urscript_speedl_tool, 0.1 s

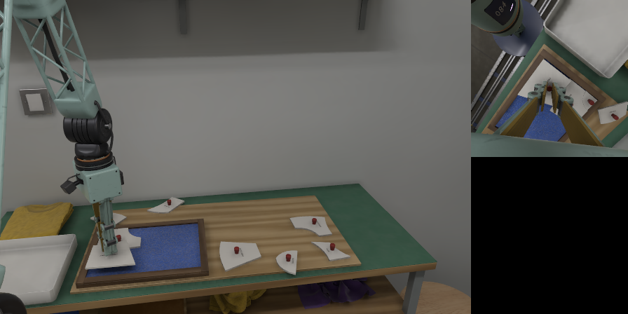R -352 610 849, 0 100 0, -60 0 80, 13. Base. Camera 691, 0 39 92, 100 1 0

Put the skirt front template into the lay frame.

speedl(in_tool([-0.001, 0.001, 0.052, 0.00, 0.00, 0.00]), a=5)
rq_move(255)
set_base([0.000, 0.000, 0.00])
